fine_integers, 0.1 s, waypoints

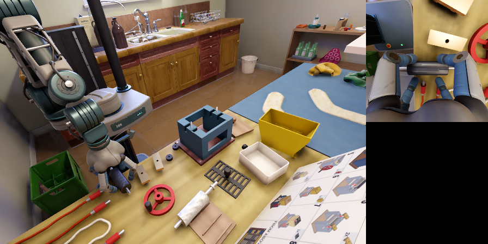R 366 -151 37, 0 0 -100, 65 -76 0, 71, tips 0 -45 157, 45 0 158, 0 45 158, -45 0 158. Base. Camera 816 -230 524, -59 55 -60, 73 68 -10
36629,-15089,3732,-29453,-10886,32,7058,0,-4484,15723,4490,0,15755,0,4474,15792,-4515,0,15756,0,0,0

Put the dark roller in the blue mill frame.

36614,-15105,2191,-29482,-10882,-48,7009,0,-4438,15752,4501,0,15749,0,4434,15785,-4477,0,15749,15,0,9
